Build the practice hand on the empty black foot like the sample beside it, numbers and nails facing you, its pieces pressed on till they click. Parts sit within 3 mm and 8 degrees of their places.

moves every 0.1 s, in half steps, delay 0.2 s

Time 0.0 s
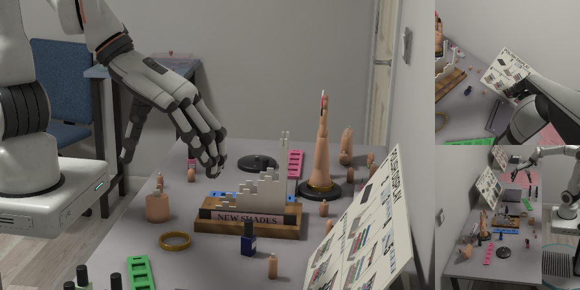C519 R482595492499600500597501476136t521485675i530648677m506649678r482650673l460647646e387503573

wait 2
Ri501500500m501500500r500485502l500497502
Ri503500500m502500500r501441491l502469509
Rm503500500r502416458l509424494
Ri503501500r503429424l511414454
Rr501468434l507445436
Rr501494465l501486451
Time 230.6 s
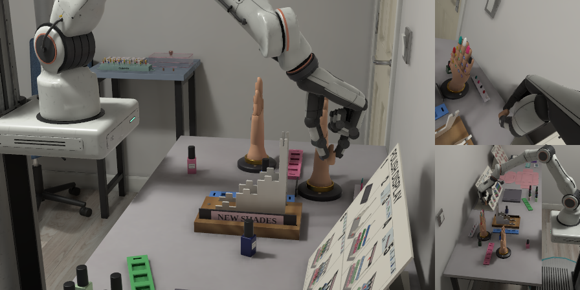C519 R562606554501600500599499512003t521549676i522582678m510564589r485561579l469560572e452494590

R496462550500536502500
R496466546500532500500
R496470542500530500500
R496476538500528500500
R496476536500528500500
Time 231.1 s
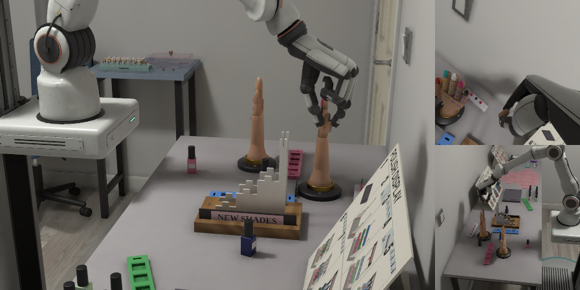C519 R562598565501600500599499483003t521549676i522582678m510564589r485561579l469560572e443486602

R494474536500528502500
R494476536500528502500
R494476538500528500500
R492478538502528500500
R492478538500530500500
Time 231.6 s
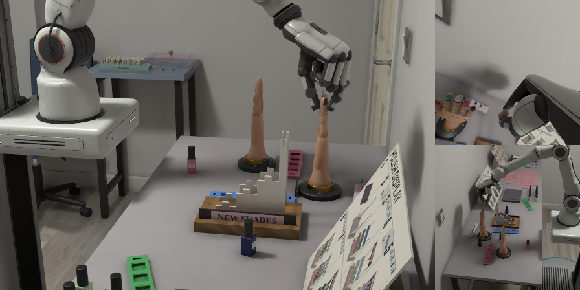C519 R561592575501600500591499458003t521549676i522582678m510564589r485561579l469560572e438482609

R490476545500536502500
R489472557500546502500
R485470565500552502500
R481472571500558502500
R477476573502562502500
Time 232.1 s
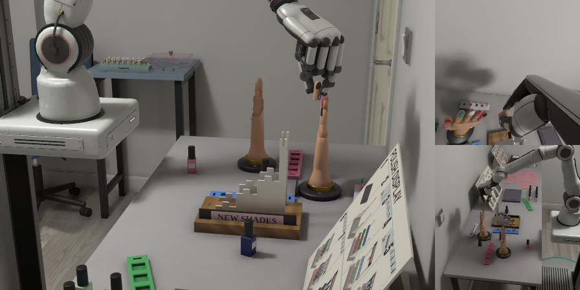C519 R558585589501600500569499428003t521549676i522582678m510564589r485561579l469560572e435481615

R476484575502564502500
R473490573502564504500
R471496573502562506500
R469502570502562506500
R467506568502562504500
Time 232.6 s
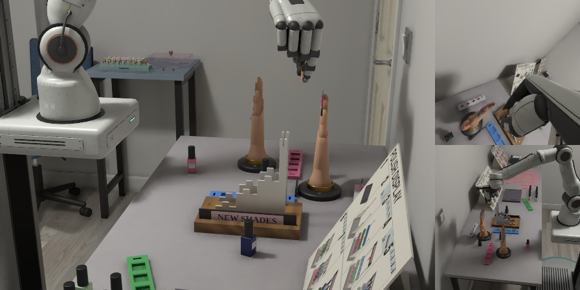C519 R552580610502600499512499401003t521549676i522582678m510564589r485561579l469560572e443484623

R465508568504564504500
R465510566504564504500
R463514566504564504500
R461516564504562504500
R459518560504562504500
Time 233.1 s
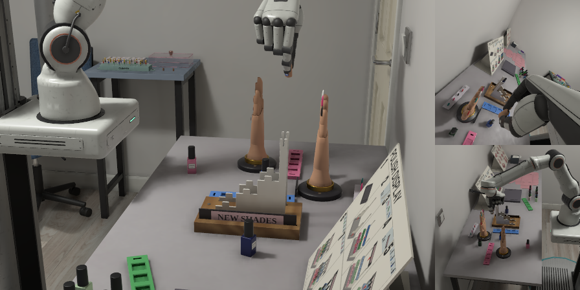C519 R544582626502600498460500408003t521549676i522582678m510564589r485561579l469560572e455491631

R457520556506562504500
R457522554506562504500
R456524552506562504500
R460530546504554504500
R468534534504542502500
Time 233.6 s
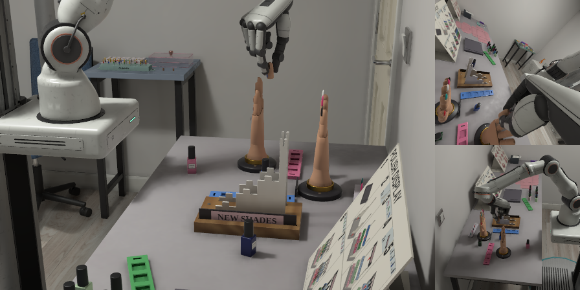C519 R533587641502600498416500446003t521549676i522582678m510564589r485561579l469560572e462497634

R479530521506526502500
R488518509506514502500
R494508502
hold
hold
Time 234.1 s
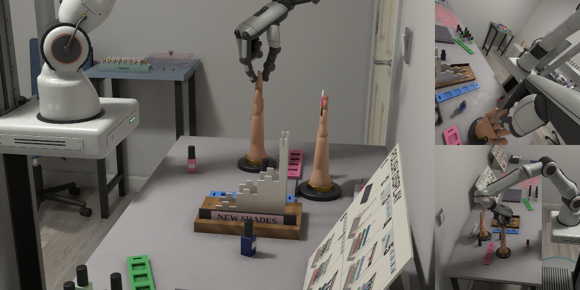C519 R529593647501600499406500466003t521549676i522582678m510564589r485561579l469560572e463498634

hold
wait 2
R498498496
hold
hold
R496500498
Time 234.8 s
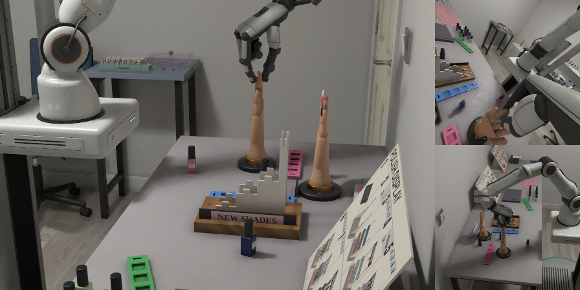C519 R529593646500600500406500466003t521549676i522582678m510564589r485561579l469560572e463498634

hold
hold
R494508498
R492520498500498500500
R492524498
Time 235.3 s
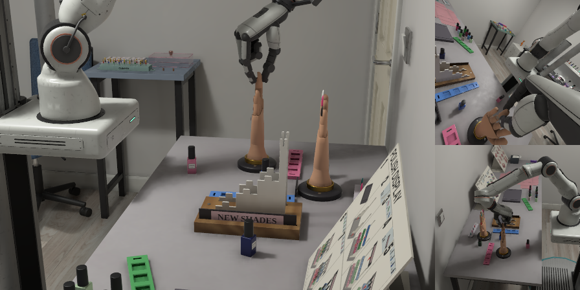C519 R528594646500600500406500466003t521549676i522582678m510564589r485561579l469560572e463498634

R496518498
R498514498
R498512498
hold
R498504498
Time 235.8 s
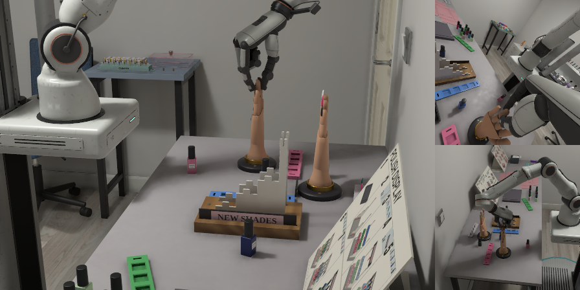C519 R528600646500600500406500465003t522549676i522582678m510564589r485561579l469560572e464499634

hold
R496500498
Rt501508498i501492498
Rt500503499i500497499
R498498498t500499500i500501500
Rt500499500
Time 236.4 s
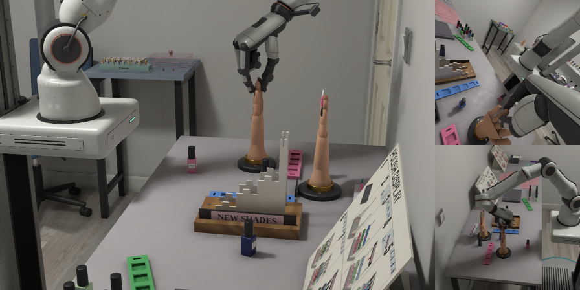C519 R528600646500600500406500465003t522549676i522582678m510564589r485561579l469560572e464499634

Rt500499500i500502500
Rt500498500i500502500
Rt500495500i499505500m500500501r500500501l500500501
Rt500489500i499511500m500501505r500499502l500499502
Rt500489500i499513500m500498509r500497509l501497507
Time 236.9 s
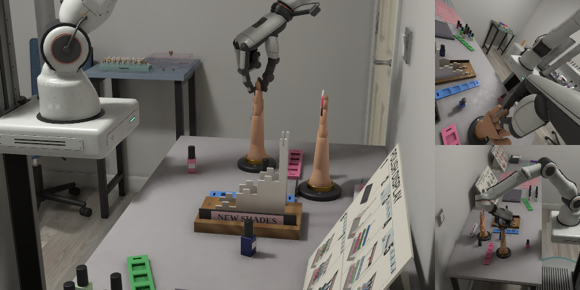C519 R528600646500600500406500465007t522546676i523585678m510564589r485561579l469560572e464499634

Rm499498511r500498505l502495507
Rm499498508r500498509l501498507
Rm499500503r500499507l500500504
Rm500500503l500501504
R498482498m500500503
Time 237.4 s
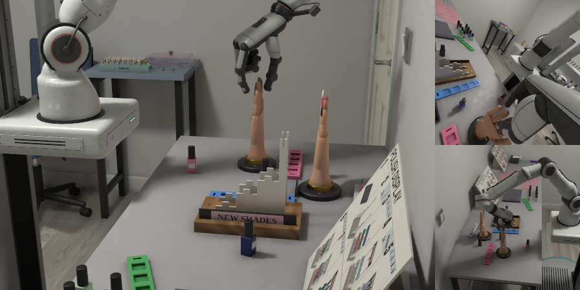C519 R528600646500600500406500465025t522535676i522599678m509562601r486558589l469556581e464499634

R496460498r500500501
R488450495m500500503l501499501
R477456489m500500502
R465474486
R459492482
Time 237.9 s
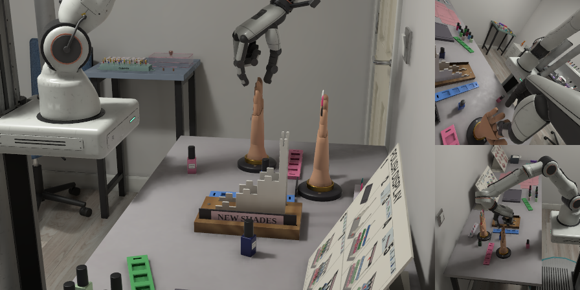C519 R526593646501600500406501465025t522534676i522599678m509562605r486557593l469556584e460496633

R467504486
R486512493
R496518496
R500522498
R496532498
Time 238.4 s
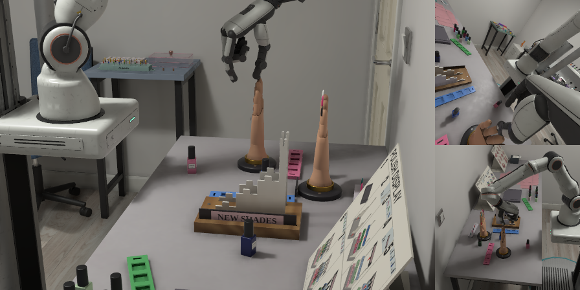C519 R520592643501600500406501465025t522534676i522599678m509562605r486557594l470555584e456492631

R496546498t499498501
R496548498t499497502
Rt499495503
Rt499494503
Rt500492504
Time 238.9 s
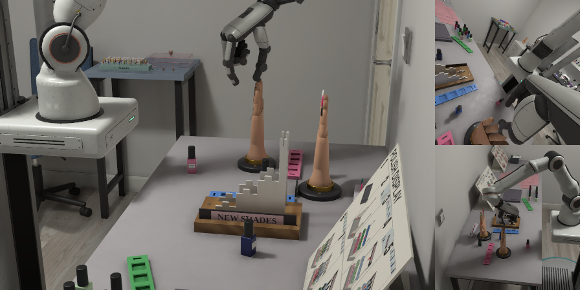C519 R521594643506600501406506465021t521539674i522599678m509562605r486557594l470555584e454491631

R494542498t500490503i500501500
R494518498t500489503
R496486498t500489503
R510470496499488514500t499490502
R526464491502476510500t500499500
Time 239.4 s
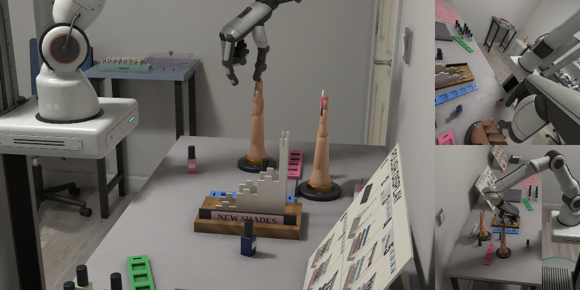C519 R520593643505600501406505465026t521534677i522600678m509562605r486557594l470555584e454491631

R539474484504460508500t500504499
R553480479506448508500t500506498
R561484479508442508500
R565486477506440508500
R565486475506440508500
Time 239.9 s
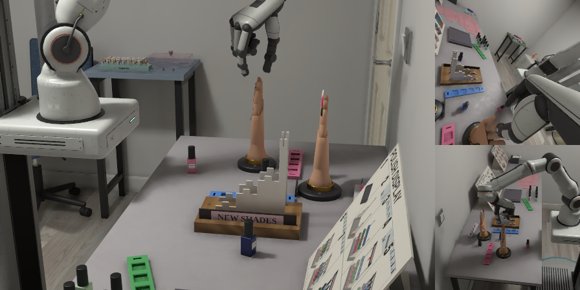C519 R532585640494600507427500432027t521532677i522600678m509562605r486557594l470555584e460495633

R563488475504440508500
R565488471504438508500
R565488471502438508500
R563490471502440508500
R565492469500440508500
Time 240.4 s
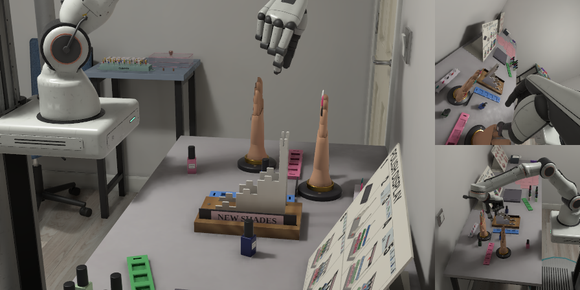C519 R549583633480598505474500403027t521533676i522600678m509562605r486557594l470555584e467501634

R564494467498438508500
R562496467498438508500
R562500467496438508500
R560504465496438508500
R558508465494440506500
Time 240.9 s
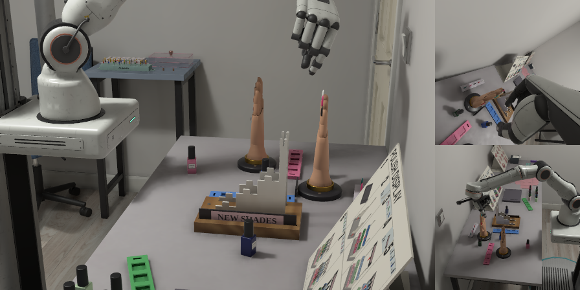C519 R564582625470595493525500403027t521533676i522600678m509562605r486557594l470555584e471505634

R558510461492440504500
R556516461492440504500
R554524459492438504500
R552536457492438502500
R552546455490440500500
